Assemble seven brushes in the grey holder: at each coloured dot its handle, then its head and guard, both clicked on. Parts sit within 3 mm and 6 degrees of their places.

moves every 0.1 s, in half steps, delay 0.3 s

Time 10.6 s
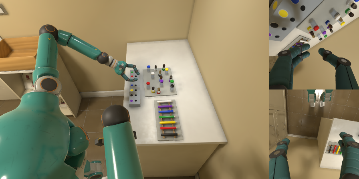C549 R483650304500600500479500598126t500425646i512574647m488574647e493596230 L492681437581558493540454579022t500520645i512481646m488481646e384605443

L555500510468438494500e570520504
L553500508468438494500
L554496507468438494500
L551498504468436494500
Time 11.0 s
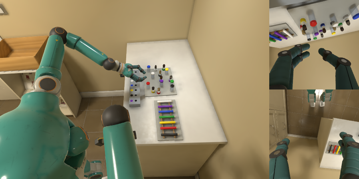C549 R483650304500600500479500598126t500425646i512574647m488574647e493596230 L503681439582554516497475597022t500520645i512481646m488481646e395610445

L550496500470436493500
L548494493471438491500
L544494488471438491500
L542494481471436491500e591514464
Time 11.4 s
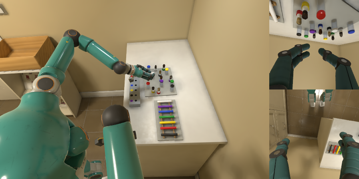C549 R483650304500600500479500598126t500425646i512574647m488574647e493596230 L515681441572558539452500588022t500520645i512481646m488481646e412615445

L539492476471436491500
L536494470471438491500
L531500463468438491500
L528498458468436491500
